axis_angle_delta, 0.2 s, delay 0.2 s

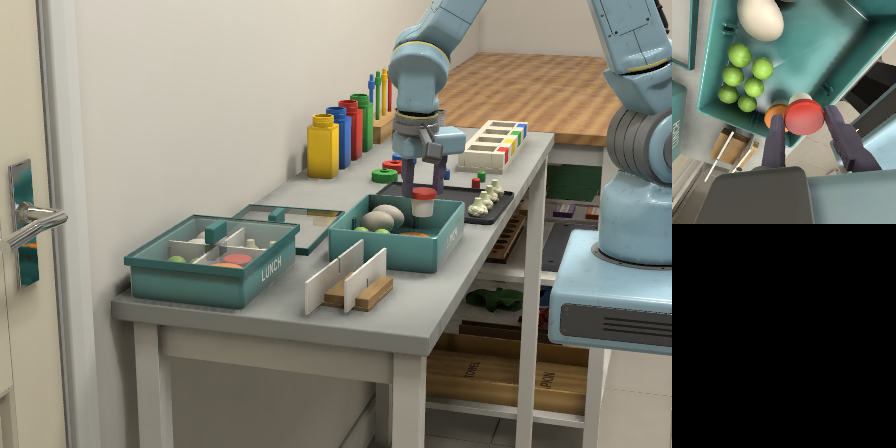R 407 96 107, 7 -8 -99, -75 -66 0, 40. Base. Camera 54 1686 516, 27 -92 -28, -96 -28 0

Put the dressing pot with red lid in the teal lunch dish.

position: 0.0 0.0 -0.5; rotation: 0.82 -0.57 0.11 0.4; gripper: 3.7
base: 0.0 0.0 0.0
